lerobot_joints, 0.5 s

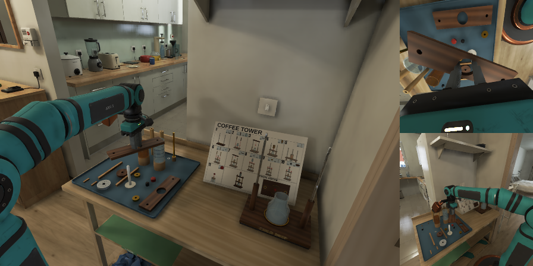R joints 9 -9 105 -1 83 -81, 560 -81 219, 2 -1 -100, -95 31 -2, 25. Base. Camera -217 -338 676, 90 -1 -44, 1 -100 4
{"j1.pos": 9.0, "j2.pos": -9.2, "j3.pos": 105.0, "j4.pos": -0.5, "j5.pos": 83.0, "j6.pos": -81.2, "grip.pos": 23, "forward.pos": 0.0, "left.pos": 0.0, "turn_left.pos": 0.0}

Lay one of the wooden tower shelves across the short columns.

{"j1.pos": 22.9, "j2.pos": -9.2, "j3.pos": 98.2, "j4.pos": -1.8, "j5.pos": 89.5, "j6.pos": -81.9, "grip.pos": 29, "forward.pos": -0.1, "left.pos": 0.1, "turn_left.pos": 0.0}
